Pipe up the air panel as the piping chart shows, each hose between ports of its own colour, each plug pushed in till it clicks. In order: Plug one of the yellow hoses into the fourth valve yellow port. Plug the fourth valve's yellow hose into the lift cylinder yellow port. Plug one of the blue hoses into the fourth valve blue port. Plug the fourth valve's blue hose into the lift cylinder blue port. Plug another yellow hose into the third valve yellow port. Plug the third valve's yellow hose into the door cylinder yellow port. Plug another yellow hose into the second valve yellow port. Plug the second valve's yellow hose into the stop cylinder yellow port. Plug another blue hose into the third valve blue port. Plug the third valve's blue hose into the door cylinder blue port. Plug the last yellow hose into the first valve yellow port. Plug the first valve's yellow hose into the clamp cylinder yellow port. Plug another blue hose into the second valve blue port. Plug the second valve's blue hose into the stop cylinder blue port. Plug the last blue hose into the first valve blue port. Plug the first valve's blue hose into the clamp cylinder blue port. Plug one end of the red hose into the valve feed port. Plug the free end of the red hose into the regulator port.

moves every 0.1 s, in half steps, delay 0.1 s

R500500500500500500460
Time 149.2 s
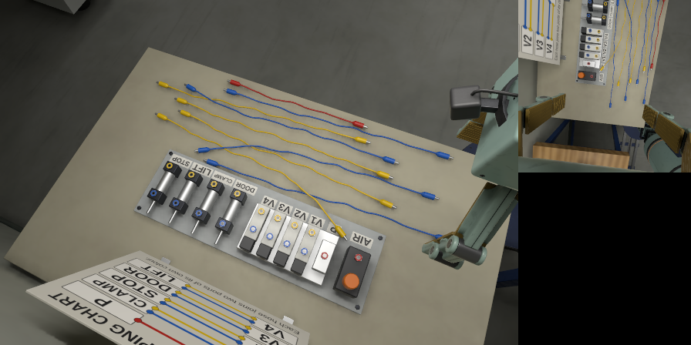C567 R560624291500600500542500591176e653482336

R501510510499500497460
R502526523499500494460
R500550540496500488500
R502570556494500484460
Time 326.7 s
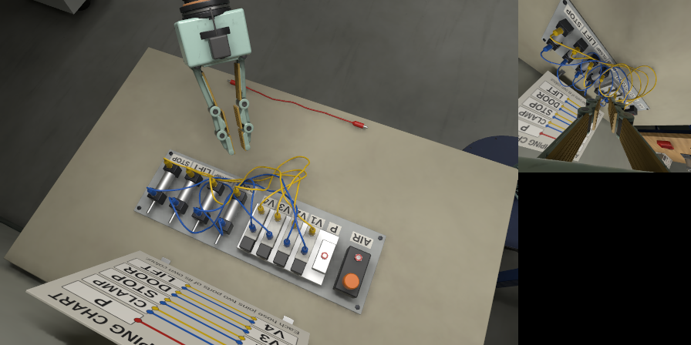C567 R481660336517573434591514539021e578556384

R602496552507470490506
R601506551505470492500
R601512551505470492500
R600520552505468492500
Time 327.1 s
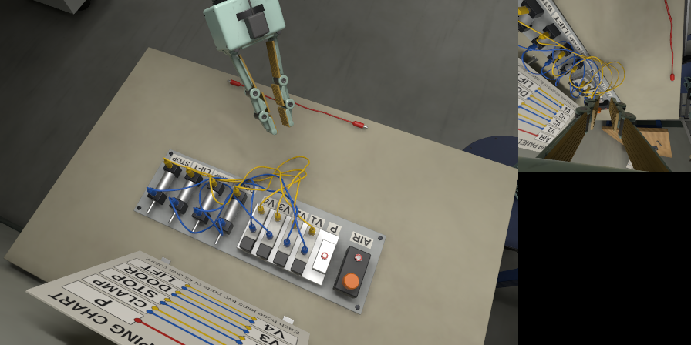C567 R500659346529574439584511553027e582548386

R598528551505468492500
R597536548505468492500
R596544547505468492500
R589556543505468492500
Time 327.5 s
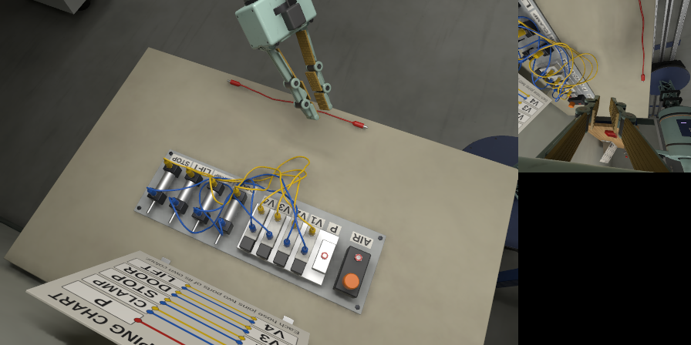C567 R521664357542574447573507568027e586542389

R583564542504466491500
R576574537504466491500
R568586532505466492500
R553594525504470493500
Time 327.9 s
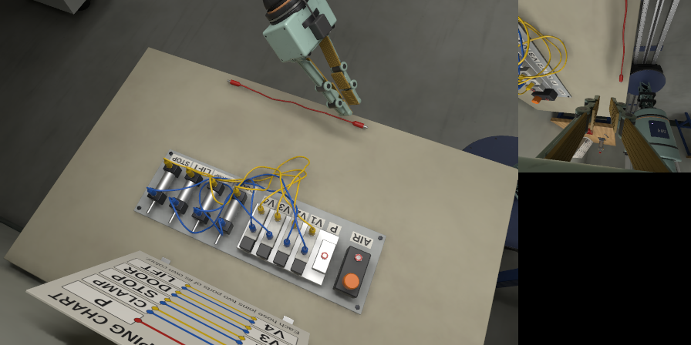C567 R539677365555572458557504582027e584544389

R535594516506476494500
R521576509505484496500
R511548502504490500500
R503522502
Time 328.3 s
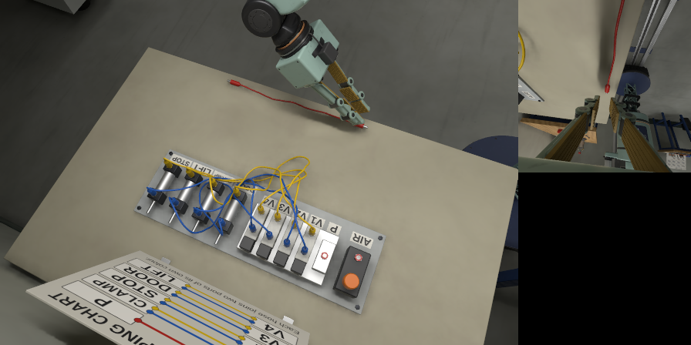C567 R547696369565570469543501590027e578556387

hold
hold
hold
R500514500500500500493
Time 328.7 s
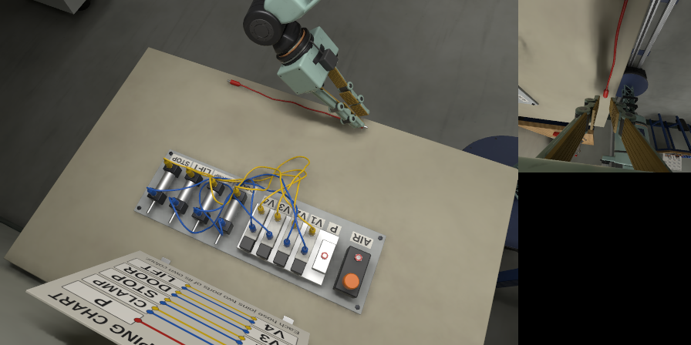C567 R548699369564571471541500591027e578557386

R500526500
R500528500
R500518500500498500500
R500510500
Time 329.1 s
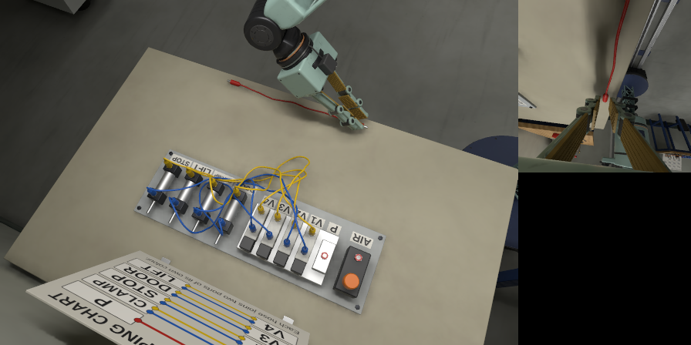C567 R548703369565570471541500591020e576561386

R500506500
R500502500
hold
hold
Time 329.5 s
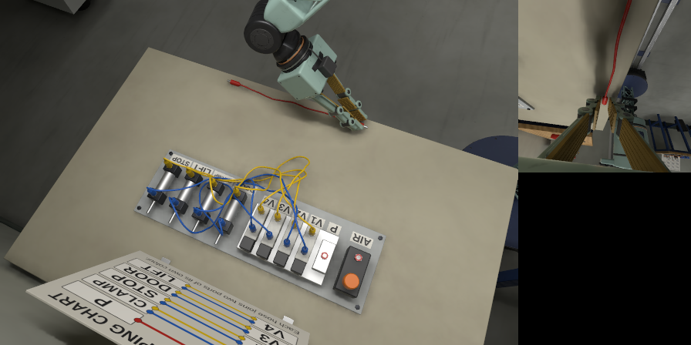C567 R548704370565570472540500592020e576561386

R500500500500500500480
hold
hold
hold
hold
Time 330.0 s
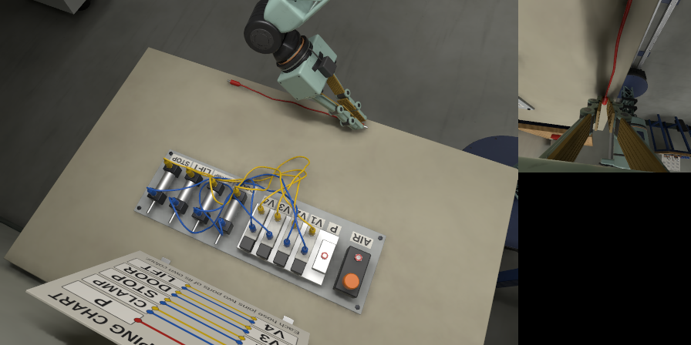C567 R548704369565571472540500592013e576561386

hold
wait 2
R500480496504502505500
R498456489508504510500
R494432472516504515500
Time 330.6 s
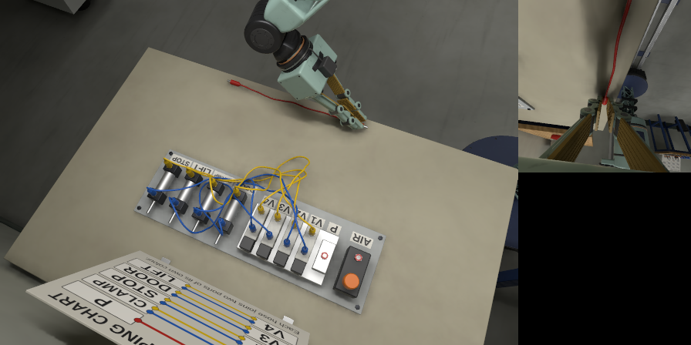C567 R548703369564571472541500591012e577559385

R489426455526502519500
R486430441533500519500
R485440435535498520500
R482450429532498521500
